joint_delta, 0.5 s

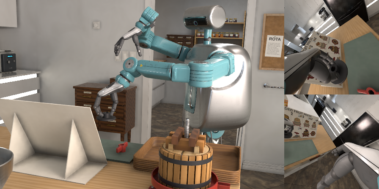R joints 112 11 -67 96 71 -109 77, 457 -4 423, 0 0 -100, 100 0 0, 96, tips 15 -12 123, 21 106 124, 4 106 125. L joints 88 58 -83 98 58 -66 51, 574 319 192, 1 1 -100, -100 -9 -2, 24, tips 17 -28 124, 24 -68 125, 6 -66 124. Torso joints 360. Base. Camera 604 1616 506, -13 -98 -18, -99 13 3

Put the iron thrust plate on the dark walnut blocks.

R501500500501500499500500 L545680536606555423505485t501479494i499512497m500508497 B500500500
